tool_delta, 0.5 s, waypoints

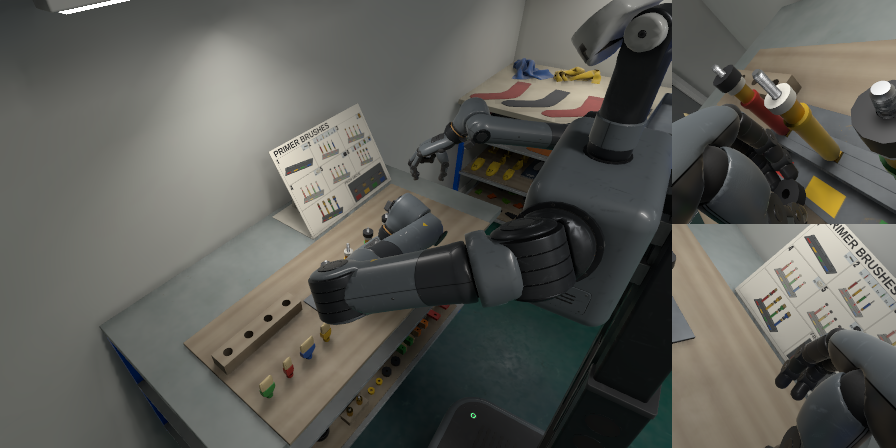R 238 701 1086, 0 100 1, -96 0 26, 55, tips 16 10 124, 27 82 124, 6 82 124, -13 40 67. L 31 798 764, 0 100 0, 94 0 35, 20, tips 17 -27 124, 25 -63 125, 6 -65 124, -13 -41 66. Camera 875, -4 63 78, 100 6 0

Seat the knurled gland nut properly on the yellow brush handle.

R500500499500500500499t500501500i500500500m500500500r500500500 L486538425500499541482t502482495i499507498m500510496r500500494
